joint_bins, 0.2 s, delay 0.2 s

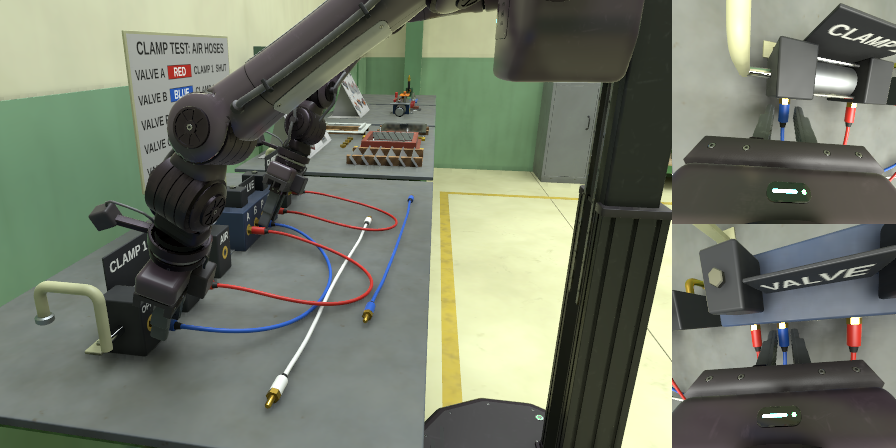R joints 83 7 -122 72 -35 -11 -21, 570 45 46, 35 25 -90, 1 -96 -26, 19. L joints 80 60 -120 62 -28 22 -73, 569 465 47, 35 -25 -90, -1 -97 26, 28. Torso joints 811. Base. Camera 241 1004 382, 18 -93 -32, -98 -19 0

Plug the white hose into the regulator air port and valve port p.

134 136 137 153 107 106 159 64 139 150 132 160 118 102 141 64 128 128 128 128
